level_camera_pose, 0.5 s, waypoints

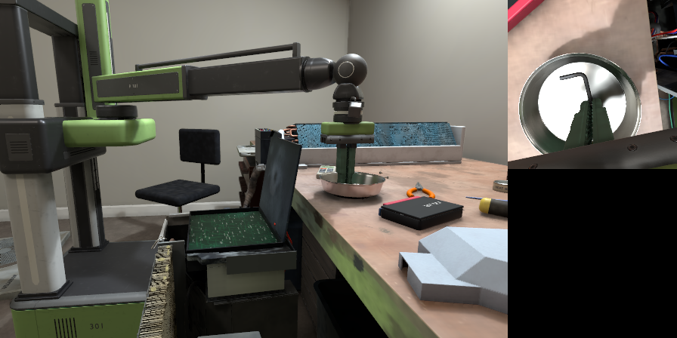R 215 166 698, 0 100 0, -99 0 -10, 5. Camera 873, 0 18 98, 100 1 0
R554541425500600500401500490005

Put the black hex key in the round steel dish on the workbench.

R554541425500600500401500490019
